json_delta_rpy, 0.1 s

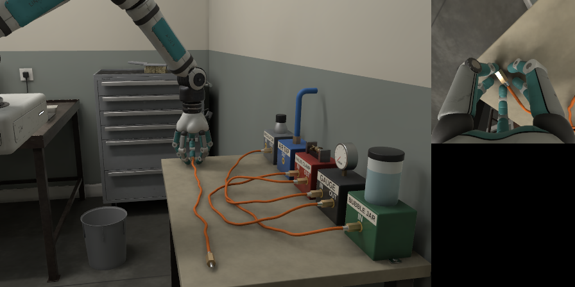R 564 303 17, 0 4 -100, -9 -99 -4, 39, tips 0 -27 146, 26 -8 147, 16 22 147, -16 22 147, -26 -8 147. Base. Camera 410 -898 384, 18 95 -26, 98 -19 0

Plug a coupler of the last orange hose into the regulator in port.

{}
